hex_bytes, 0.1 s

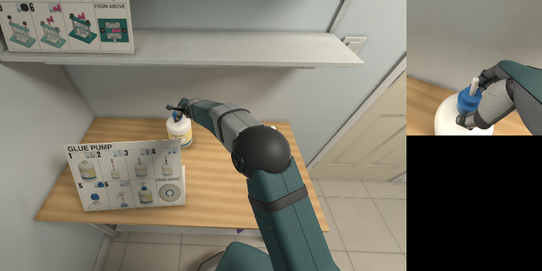R -121 584 615, -48 87 14, 13 -8 99, 51, tips 15 13 125, 21 79 126, 4 78 125. Base. Head 34 50. Camera 779, 0 77 64, 100 0 0

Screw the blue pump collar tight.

8087FE80286F67F64075980081D800800800800800800800800800800800800
